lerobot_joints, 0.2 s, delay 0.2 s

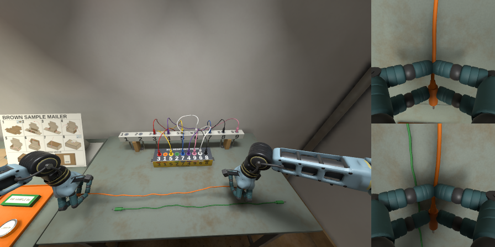R joints 96 66 -113 122 -93 67 -123, 393 -219 858, 0 13 -99, 100 -3 0, 0, tips 19 -5 108, 19 7 108, -19 11 107, -19 -11 107. L joints 75 89 -91 111 -90 73 -156, 388 401 858, 0 -11 -99, -100 -6 0, 0, tips 19 5 108, 19 -6 108, -19 -11 107, -19 11 107. Torso joints 678. Base. Camera 141 -2 1394, 81 -3 -59, -3 -100 0
{"right_j1.pos": 95.7, "right_j2.pos": 66.0, "right_j3.pos": -113.4, "right_j4.pos": 121.7, "right_j5.pos": -93.2, "right_j6.pos": 66.8, "right_j7.pos": -123.3, "right_grip.pos": 0, "right_thumb_x.pos": 18.6, "right_thumb_y.pos": -5.0, "right_thumb_z.pos": 107.9, "right_index_x.pos": 18.6, "right_index_y.pos": 7.2, "right_index_z.pos": 108.0, "right_middle_x.pos": -18.6, "right_middle_y.pos": 11.0, "right_middle_z.pos": 106.8, "right_ring_x.pos": -18.6, "right_ring_y.pos": -10.7, "right_ring_z.pos": 107.0, "left_j1.pos": 75.2, "left_j2.pos": 89.0, "left_j3.pos": -90.8, "left_j4.pos": 110.5, "left_j5.pos": -89.8, "left_j6.pos": 72.9, "left_j7.pos": -156.2, "left_grip.pos": 0, "left_thumb_x.pos": 18.6, "left_thumb_y.pos": 5.3, "left_thumb_z.pos": 108.2, "left_index_x.pos": 18.6, "left_index_y.pos": -6.4, "left_index_z.pos": 107.9, "left_middle_x.pos": -18.6, "left_middle_y.pos": -10.8, "left_middle_z.pos": 107.0, "left_ring_x.pos": -18.6, "left_ring_y.pos": 11.0, "left_ring_z.pos": 107.0, "t1.pos": 677.9, "forward.pos": 0.0, "left.pos": 0.0, "turn_left.pos": 0.0}

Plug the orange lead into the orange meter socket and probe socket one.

{"right_j1.pos": 99.6, "right_j2.pos": 75.3, "right_j3.pos": -102.8, "right_j4.pos": 121.0, "right_j5.pos": -72.7, "right_j6.pos": 64.8, "right_j7.pos": -130.8, "right_grip.pos": 0, "right_thumb_x.pos": 18.6, "right_thumb_y.pos": 2.6, "right_thumb_z.pos": 101.8, "right_index_x.pos": 18.6, "right_index_y.pos": -5.6, "right_index_z.pos": 97.9, "right_middle_x.pos": -18.6, "right_middle_y.pos": 0.1, "right_middle_z.pos": 99.0, "right_ring_x.pos": -18.6, "right_ring_y.pos": 0.3, "right_ring_z.pos": 99.1, "left_j1.pos": 82.0, "left_j2.pos": 90.1, "left_j3.pos": -80.8, "left_j4.pos": 105.2, "left_j5.pos": -74.2, "left_j6.pos": 82.7, "left_j7.pos": -151.9, "left_grip.pos": 0, "left_thumb_x.pos": 18.6, "left_thumb_y.pos": -3.2, "left_thumb_z.pos": 101.5, "left_index_x.pos": 18.6, "left_index_y.pos": 6.0, "left_index_z.pos": 97.3, "left_middle_x.pos": -18.6, "left_middle_y.pos": 0.6, "left_middle_z.pos": 98.7, "left_ring_x.pos": -18.6, "left_ring_y.pos": -0.3, "left_ring_z.pos": 98.7, "t1.pos": 677.8, "forward.pos": -0.2, "left.pos": 0.0, "turn_left.pos": 0.0}
